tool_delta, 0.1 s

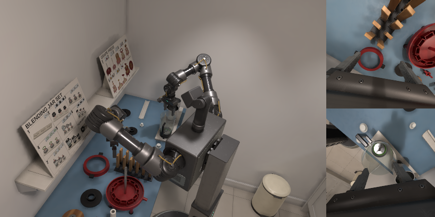R 161 1121 1464, 7 100 6, -68 0 74, 70. L -178 1162 1100, 0 100 0, 19 0 -98, 110. Base. Camera 1364, 6 60 80, 99 -10 0

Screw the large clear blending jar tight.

R503501500498513446500 L500499500 B500500500
